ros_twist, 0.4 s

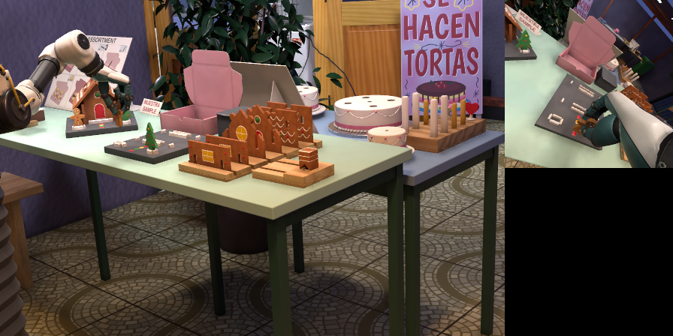R 411 -331 138, 4 -1 -100, 81 -58 4, 3, tips 15 39 124, 23 57 125, 6 56 125, -10 40 60, -21 38 54. Base. Camera -1389 -1262 536, 92 28 -29, 27 -96 -7

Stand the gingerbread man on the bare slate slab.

twist: {linear: {x: -0.002, y: -0.001, z: 0.001}, angular: {x: 0.00, y: 0.00, z: 0.00}}
gripper: {position: 0.000}
thumb: {thumb_x: 0.000, thumb_y: 0.000, thumb_z: 0.000}
index: {index_x: 0.000, index_y: 0.000, index_z: 0.000}
middle: {middle_x: 0.000, middle_y: 0.000, middle_z: 0.000}
ring: {ring_x: 0.000, ring_y: 0.000, ring_z: 0.000}
little: {little_x: 0.000, little_y: 0.000, little_z: 0.000}
cmd_vel: {linear: {x: 0.042, y: 0.045}, angular: {z: -0.045}}
